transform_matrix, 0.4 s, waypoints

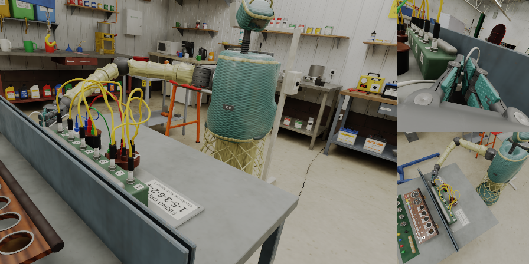R 839 -571 98, 82 57 1, 57 -82 1, 10. Base. Camera 1484 376 467, -87 -36 -34, -42 90 11
matrix: -0.009 0.571 0.821 0.839 0.002 -0.821 0.571 -0.571 1.000 0.007 0.006 0.098; gripper: 0.010
base: 0.000 0.000 0.000

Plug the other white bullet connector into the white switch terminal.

matrix: -0.005 0.566 0.824 0.839 0.006 -0.824 0.567 -0.572 1.000 0.008 0.000 0.098; gripper: 0.025
